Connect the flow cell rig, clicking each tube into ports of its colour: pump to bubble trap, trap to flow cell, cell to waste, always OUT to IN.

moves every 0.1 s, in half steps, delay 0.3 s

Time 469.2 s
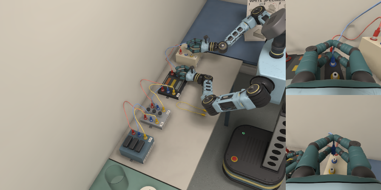C550 R529858644403502526526500597000t519497631i519506631m481511631r481490630e644824661 L507882612418502557557500582000t518503629i519495630m481493630r481506630e551851510

L502494497
hold
hold
hold
hold
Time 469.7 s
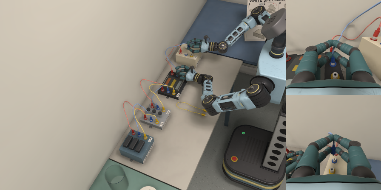C550 R529858644403502526526500597000t519497631i519506631m481511631r481490630e644824661 L507882612418502557557500582000t518503629i519495630m481493630r481506630e551851510

hold
L502498497
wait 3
Lt500469475i500544453m500545453r500456453
Lt500482487i500532474m500533474r500468474
Lt500502499i500505495m500507495r500494495
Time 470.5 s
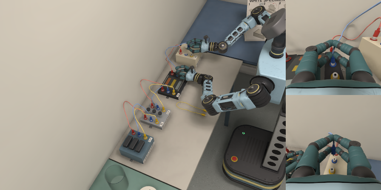C550 R529857644403502526526500597000t519497631i519506631m481511631r481490630e644824661 L507882612418502557557500582000t518503629i519495630m481493630r481506630e551851510

Lt500513502i500489501m500491501r500510501
Li500488502m500490501r500511502
Lt500508502m500491501r500511502
Lm500496500r500505501
Lr500501500
R498500499501500503500 L507496493m500501500
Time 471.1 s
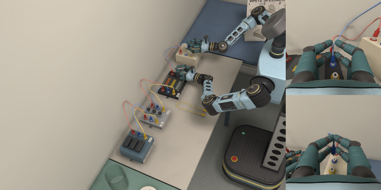C550 R529857644403502526526500597000t519497631i519506631m481511631r481490630e644824661 L507882612418502557557500582009t518514630i519489630m481487631r481513630e551851510

R492502502501502506500 L522490483
R485510505504506509500 L543480470t500504500i500496500m500496500r500503500
R479520508505512515500 L561472460m500496500
R477528507505512515500 L571466460r500503500
